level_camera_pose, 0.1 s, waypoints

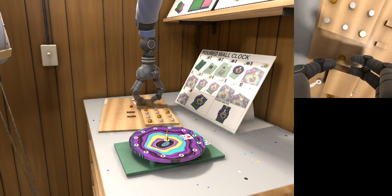R 6 302 1028, 0 100 1, -92 0 -39, 31, tips 0 -27 158, 15 26 160, -15 26 160. Camera 337, 0 27 96, 100 0 0
R501576507500600501408500461031t500500500i500500500m500500500

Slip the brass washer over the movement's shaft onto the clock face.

R501578507500600501408500462031m500499499
